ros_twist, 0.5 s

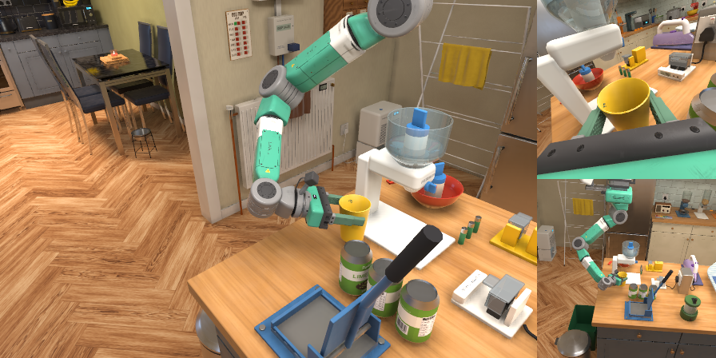R -69 187 118, -57 -79 -25, -81 58 0, 65. Base. Camera -513 765 640, 69 -51 -51, -62 -79 -5

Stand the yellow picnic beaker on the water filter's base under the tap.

twist: {linear: {x: -0.042, y: -0.097, z: -0.028}, angular: {x: -0.01, y: 0.00, z: 0.33}}
gripper: {position: 0.056}
cmd_vel: {linear: {x: 0.000, y: 0.000}, angular: {z: 0.000}}
